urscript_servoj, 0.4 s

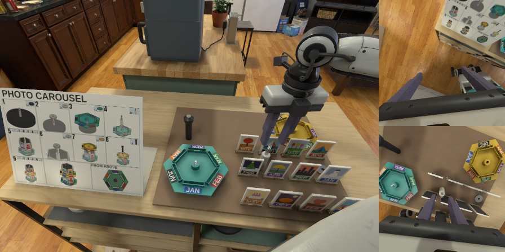R joints 114 85 -113 118 -88 90 -125, 358 -405 957, 0 0 -100, -39 -92 0, 41. L joints -15 132 29 96 131 -93 23, 403 363 1175, 0 0 -100, 0 -100 0, 128. Torso joints 379. Base. Head -26 44. Camera 144 -36 1352, 65 -32 -69, -44 -90 0
servoj([1.9907, 1.4876, -1.9672, 2.0593, -1.5315, 1.5722, -2.1795]) # right
rq_move(173) # right
servoj([-0.2613, 2.2979, 0.5016, 1.6724, 2.2812, -1.6255, 0.4054]) # left
rq_move(0) # left
set_torso([0.379])
set_base([0.000, 0.000, 0.0000])
set_head([-0.4545, 0.7670])

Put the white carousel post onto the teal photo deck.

servoj([1.9260, 1.4814, -1.9960, 2.0527, -1.5781, 1.4933, -2.1784]) # right
servoj([-0.2617, 2.2987, 0.5018, 1.6721, 2.2814, -1.6254, 0.4054]) # left
set_base([0.000, 0.000, 0.0001])
